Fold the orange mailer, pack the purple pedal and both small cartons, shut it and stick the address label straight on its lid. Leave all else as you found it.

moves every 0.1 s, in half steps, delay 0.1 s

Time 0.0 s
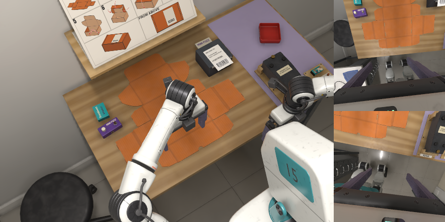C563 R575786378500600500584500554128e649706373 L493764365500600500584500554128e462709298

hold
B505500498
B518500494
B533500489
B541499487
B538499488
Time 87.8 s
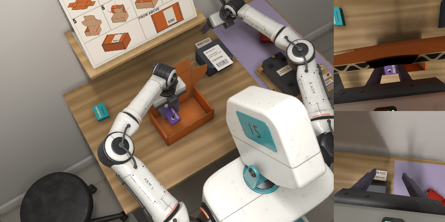C563 R528809513478588542589500546096e590746426 L480806407500600499585500553044e447728341

R462550478 L498548503
R468550484500500500497 L499546502
R475554492 L499544502
R483554502 L499544502
R488548509 L500544500
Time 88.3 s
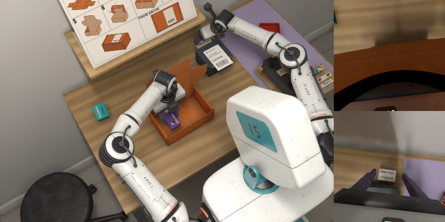C563 R519823508478588541589500546096e585752426 L480819408501600499585500553044e446734344

R491536511500500500497 L500540500
R495524509 L501536498
R499514506502500501497 L500528500500500500511
L500518500e503500502
R500500500500500500497 L500508500e502500501
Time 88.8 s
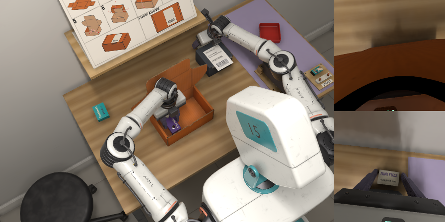C563 R517832510478588542589500546088e579759425 L480830408501600498585500553044e446739346

hold
R498500499500500500497
R500500500 L500500500
R502500501500500500497 L500492500
L500478500
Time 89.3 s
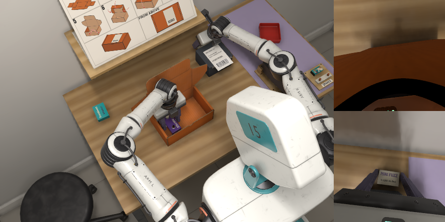C563 R517832510478588542589500546082e579759425 L480831408501600498585500553055e446740346

R500500500500500500497 L501452498
L502420497
R500498500500500500497 L491402488e496450472
L474406473e483450458
R498496499 L454426457e468462444
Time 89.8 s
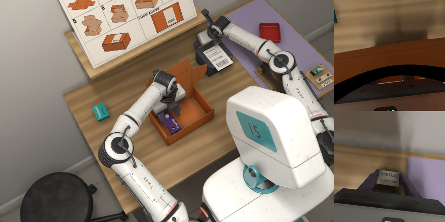C563 R517832510478588542589500546074e579759425 L479815407500600499585500553055e446732342

R498492499500500500497 L435448445e456476433
R504468505 L424462439500502500513e450486422
R515432514 L422466436503502502500e451490413
R528410519 L421470437509502505500e455494406
R538406518 L416472442514504508500e460500402
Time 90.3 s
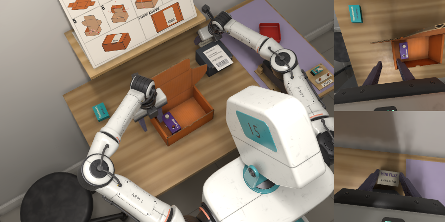C563 R518824512478588542589500546073e580756425 L462800393500600501585499553055e434725322

R545422503 L418484466513504510500e468508421
R545448475 L426502500513504510500e482512459
R547470456 L433518528511504509500
R545486436 L432528548514504508500
R542496416 L430536563516504509500
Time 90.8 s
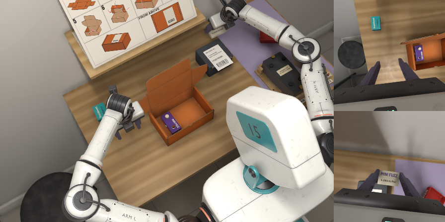C563 R530806509478588542589500546073e597743426 L441798387493599513587499549068e427728306

R538502404e590464481 L431542571517504510500
R533502401e578472478 L433542574517504510500
R522502399e563482479 L431542573519504511500
R516504398498498499500e553488480 L431542573519506511500
R514502397498496499500e546490481 L431540573516504509500
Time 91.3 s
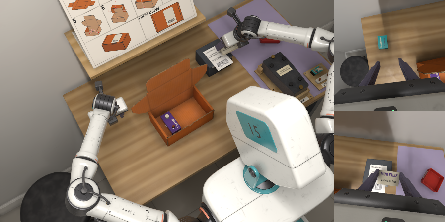C563 R539805484478588542589500546073e620735421 L422809406486595528589500546068e425735312

R513502399 L434538568512502507500
R506502399498498499500 L459526546
R496502400498496499500 L486510520
R470500408498496499500
R443502423498496499500e447472511
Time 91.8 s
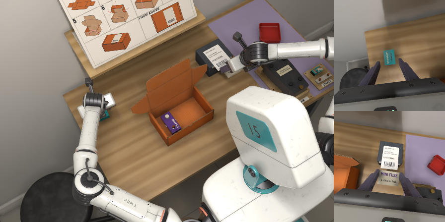C563 R541806456477588542587500549073e630733417 L409817419483592536590500544068e427743321

R422502436498496499500e419468515
R412502444e409472514
R412502448497496501500e406480510
R412500448
R412500448500496500500
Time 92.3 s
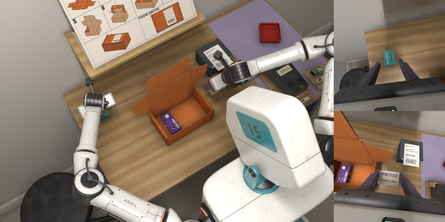C563 R522806439476588540586500551073e609726420 L410817419482591536590500544068e427742321

R410500447
R410498447
R415500450499498502500e412494481
R447500469
R481498489
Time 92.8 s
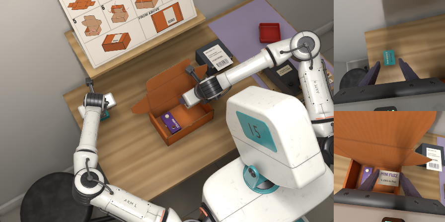C563 R498806425476588540585499553073e583724417 L410817419482591536590500544068e427742321

hold
hold
R499522502 L492532514500502500497
R498542503 L487564527
R498552503 L487566527
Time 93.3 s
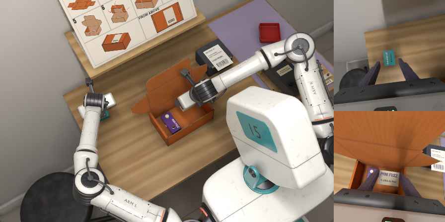C563 R495807423475588540585500553073e580724417 L409819420483591536590500543068e427744322

R498548503 L491546520
R500546500 L493530512502500501497
R500546500 L496520507
R500544500 L497510505500500500497
R500542500
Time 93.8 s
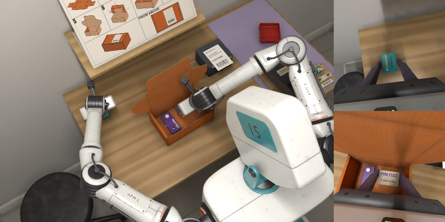C563 R495821424475588540585500553073e577731419 L407831425483591537590500543062e429751328

R500540500 L500500500500500500497
R500534500500500500513
R500522500 L500500500502500501497
R500512500
R500504500 L501500498500500500497
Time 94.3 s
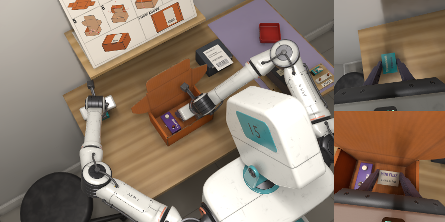C563 R495830424475588540585500553073e574736420 L407831425483591537590500543053e429752328

hold
L500500500500500500497
R500498500 L500498500
R500486500 L500494500
R500468500 L502484497
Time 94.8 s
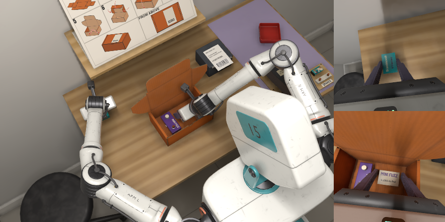C563 R495830424475588540585500553086e574736420 L407831425482591537590500543049e429751328

R501442498 L511456481e492466479
R502422497 L521434461e485446454
R503410495 L534438434e478448431
R506416497500502500497 L543460414498500499500
R520446505496506502500e535470495 L547470407
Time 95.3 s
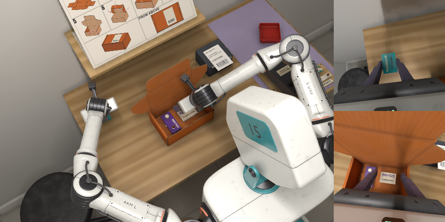C563 R495812423475588540585500553086e579728418 L412819415482591537590500543049e426742318

R537480512493512505500 L549472408
R545494517484524511497 L551470409
R548496517475536515500 L550472407
R548496517471542518497 L550472407
R546496516473542519500 L549472408498498499500
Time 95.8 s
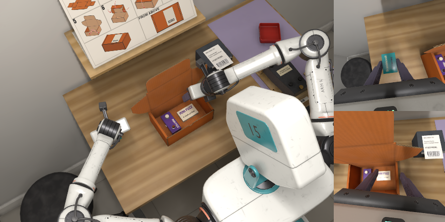C563 R506806427474591532593515533077e593725420 L426811390482591537590500543049e421738294

R545496517473542519497 L549472408498496499500e503506423
R545496517471542518500 L552472415498496499500
R546496516471540518497 L568476447498496499500
R546496516473540519500e573518494 L583484486
R547496518473542519497 L585494529496496500500
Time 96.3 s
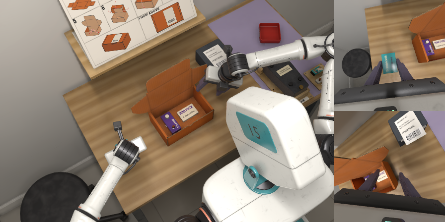C563 R518805431467593519593535489071e613731422 L442804370481591537589500546049e422739277

R547496518471542518500 L580500561498496499500
R545496517471542518497 L579506574498496499500e527448625
R545494517473542519500 L578504576501496498500e539456623
R544494519473540519497 L578502576e544466614
R540494523473540519500 L578502576501498498500e552476609
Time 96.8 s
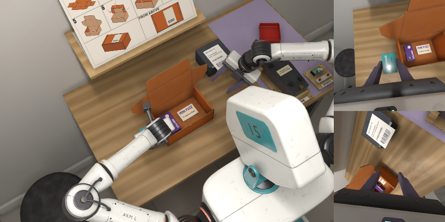C563 R531804436456589510572541444062e633738418 L463804387480591535587500549049e427726306

R526494534471542518497 L577504575500496500500
R511492544471542518500 L578504576
R493492544474540517497 L577504575501498498500
R480492542474540517500 L577502575501496498500
R474492540473542519497 L577502575
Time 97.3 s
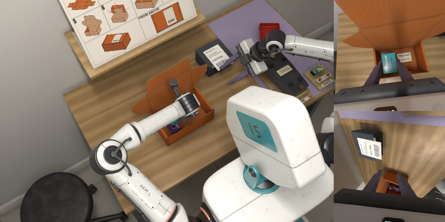C563 R534802446444583506538531413056e642744414 L485805408479592534585501552049e444722334

R473494542473542519500 L572504570e574506564
R471494541473542519497 L545502542e546502536
R471494538473542519500 L514498515e513502510
R471494538475540518500e486500508 L497498501503500499500
R471494538478534517500e483496509
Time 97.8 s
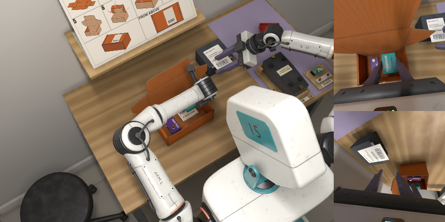C563 R527800457434574509496509400050e639746416 L497806420478592534585500553049e458724348

R472492539487520511500
R474494536
R481496524
hold
hold
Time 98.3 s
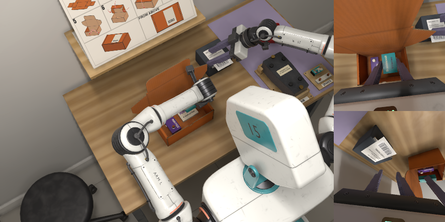C563 R520799465431571511483500401050e632745420 L497806419479591534585500553049e458724347

hold
hold
L499520502
L501542503
L501552503
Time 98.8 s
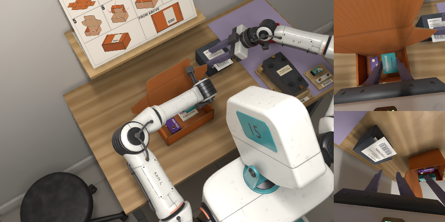C563 R521799465430571512483500401050e632745419 L497809420479591534585500553049e458725348

L499550502
L499554502
L499556502
L500548500
L500536500500502500512
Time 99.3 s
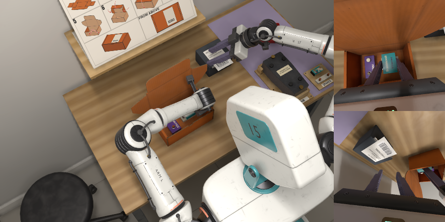C563 R521799465430571512483500401050e632745419 L497823420478591534585500553049e458732352

L500522500
L500512500
L500504500
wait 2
L500498500
L500486500
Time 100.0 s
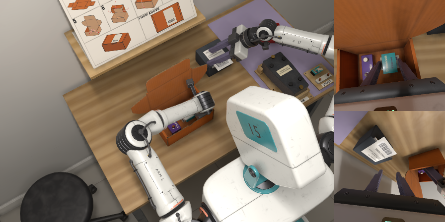C563 R521799465430571512483500401050e632745419 L497828420479591535585500553061e458735353

L500468500
L501448498
L502434497
L502426497
R500500500500502500500 L500432493500498500497
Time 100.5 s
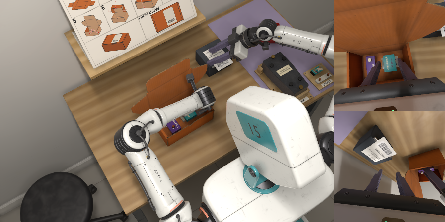C563 R521799465430571512483500401050e632745419 L497817420479591535585500552061e457730350

L481456482500494496500e482472471
L462482471501488491500
L452494463502474480500
L451498462504462474497
L452496463504458470500
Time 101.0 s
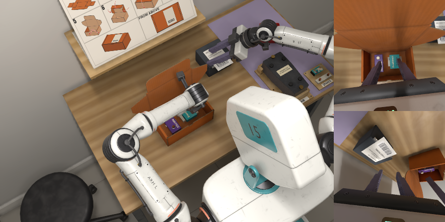C563 R521799465431571512483500402050e632745419 L490807414482592534579493561058e449724341

L454496464503458467497
R500500500 L452496463503458467500
L451496464504458470500
L452496463504458470500
L454496464503458467500
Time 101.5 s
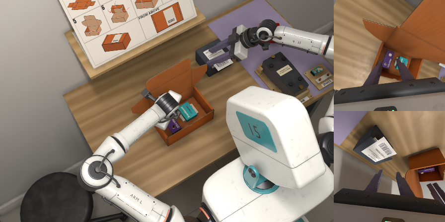C563 R521799465431571512483500402050e632745419 L477806404497594533543471585052e433729323

L452496463503458467500e461522419
L451496464504458470497
L452496463504458470500
L452496463504458470500
L452496463504458470500
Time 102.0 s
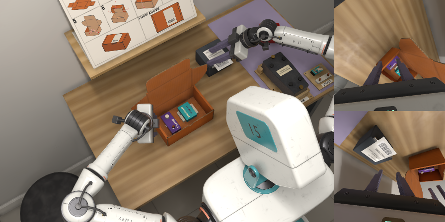C563 R521799465430571512483500402050e632745419 L464804394511591539497461592052e422736301

L453494465503458467500
L451494469503458467500
L448494474504458470500
L447494492504458470500
L448492514505458468500
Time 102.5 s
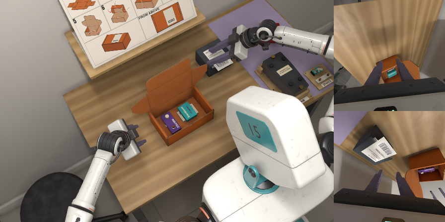C563 R521799465431571512483500402050e632745419 L451803385520585549450466580049e420746279

L456492535505458468500
L464492546504458470500e499492513
L470492552504458470500e498492520
L471490553504458470500e497498521
L471492553504460470500e497498521
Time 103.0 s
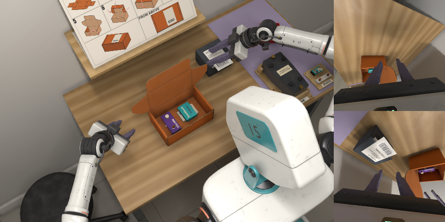C563 R521799465431571512483500402050e632745419 L439801394523576561416484551049e420748278

L471494553504464474500e498492527
L471494553504478486500
L473492549502492497500
L485494530
L494498510
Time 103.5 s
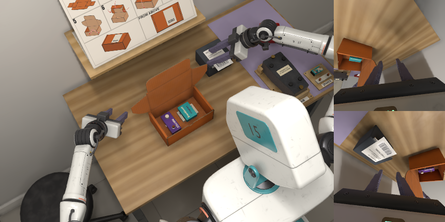C563 R521799465431571512483500402050e632745419 L432799408520571568404500528049e419746287

hold
hold
R490500485 L519500504
R482500471 L536500505
R485500463 L542500499
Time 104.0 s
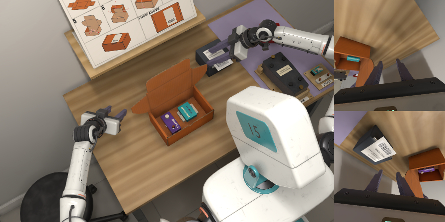C563 R520799464431571512483500402050e632745419 L432799410520571568404500528049e419746289

R494500462 L537500489
R503498463 L533500480
R505498456 L537498476
R500500453499494502500 L542498480501506498500
R489500452499486502500 L548500489501514498500
